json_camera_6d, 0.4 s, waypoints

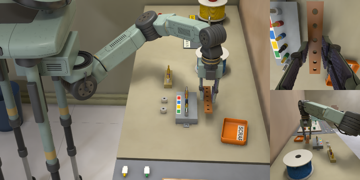R 266 21 1565, 3 82 58, 99 3 -10, 27. Base. Camera 1719, -4 -82 -58
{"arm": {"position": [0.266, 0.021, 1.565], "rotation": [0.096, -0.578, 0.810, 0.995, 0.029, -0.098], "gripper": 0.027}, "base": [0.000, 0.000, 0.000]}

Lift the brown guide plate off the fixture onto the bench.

{"arm": {"position": [0.271, 0.059, 1.592], "rotation": [0.097, -0.577, 0.811, 0.994, 0.020, -0.104], "gripper": 0.018}, "base": [0.000, 0.000, 0.000]}
